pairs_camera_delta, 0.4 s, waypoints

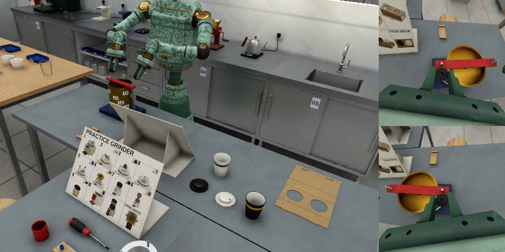R -486 -358 1830, -23 97 -9, -95 -20 23, 28. L -316 -296 1741, -50 86 5, -67 -42 62, 29. Base. Camera 939, 5 -85 -52

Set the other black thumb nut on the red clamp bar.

R: position x=-10 y=+16 z=-19 rotation rx=+0.3 ry=-0.1 rz=+0.4 grip=-10 | L: position x=-19 y=+15 z=-13 rotation rx=+0.0 ry=-0.1 rz=+0.1 grip=-29 | base forward=+0 left=+0 turn_left=+0.0
